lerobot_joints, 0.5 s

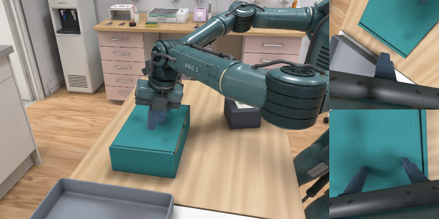R joints 95 -5 -111 52 -79 72 -124, 574 44 905, 14 0 -99, 0 -100 0, 79. L joints 100 46 -99 89 88 -76 -26, 565 243 987, 26 -4 -97, -91 -35 -23, 0. Torso joints 379. Base. Camera 368 877 1411, 21 -84 -50, -97 -22 -3
{"right_j1.pos": 95.1, "right_j2.pos": -5.2, "right_j3.pos": -111.0, "right_j4.pos": 51.8, "right_j5.pos": -79.4, "right_j6.pos": 71.8, "right_j7.pos": -124.0, "right_grip.pos": 72, "left_j1.pos": 100.4, "left_j2.pos": 45.9, "left_j3.pos": -99.0, "left_j4.pos": 89.0, "left_j5.pos": 88.5, "left_j6.pos": -76.3, "left_j7.pos": -26.2, "left_grip.pos": 0, "t1.pos": 379.1, "forward.pos": 0.0, "left.pos": 0.0, "turn_left.pos": 0.0}

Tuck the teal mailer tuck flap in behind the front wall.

{"right_j1.pos": 96.9, "right_j2.pos": -4.8, "right_j3.pos": -110.0, "right_j4.pos": 52.3, "right_j5.pos": -78.7, "right_j6.pos": 73.6, "right_j7.pos": -124.2, "right_grip.pos": 70, "left_j1.pos": 100.4, "left_j2.pos": 46.0, "left_j3.pos": -99.0, "left_j4.pos": 89.2, "left_j5.pos": 88.3, "left_j6.pos": -76.1, "left_j7.pos": -26.1, "left_grip.pos": 0, "t1.pos": 379.1, "forward.pos": 0.0, "left.pos": -0.2, "turn_left.pos": 0.0}
